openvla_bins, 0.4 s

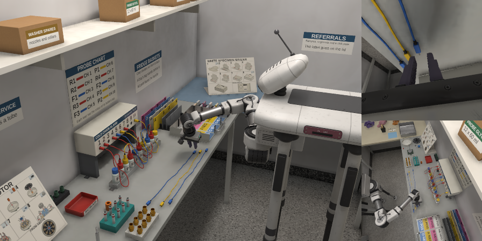R 73 149 2105, 17 66 73, -90 -20 39, 23. Base. Camera 1934, 0 -90 -43

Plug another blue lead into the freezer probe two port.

129 134 131 128 128 128 53 128 128 128
